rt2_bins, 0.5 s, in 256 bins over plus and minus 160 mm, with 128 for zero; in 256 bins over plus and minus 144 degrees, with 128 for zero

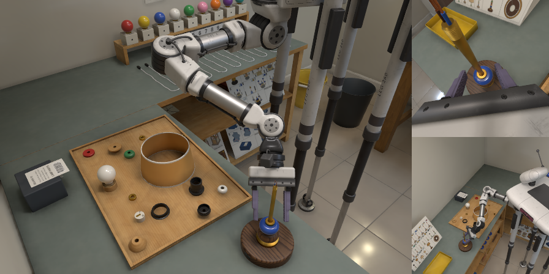R 366 535 116, 15 71 -69, 98 -22 -1, 63. Base. Camera 580 1016 762, -10 -78 -61, -99 14 -3

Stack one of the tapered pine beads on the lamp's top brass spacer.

0 141 105 137 125 128 126 106 128 128 128
